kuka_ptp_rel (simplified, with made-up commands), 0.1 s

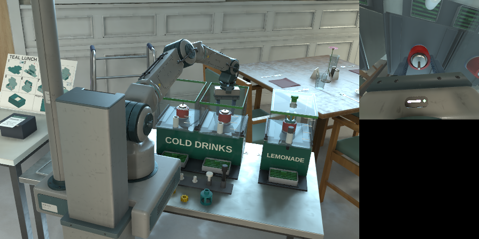R joints 2 68 -29 51 30 66 134, 734 -164 924, 1 1 -100, -33 94 0, 57. Torso joints 598. Base. Camera -857 -427 1620, 87 26 -42, 30 -95 3

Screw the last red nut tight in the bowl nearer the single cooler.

GRIP(46.6)
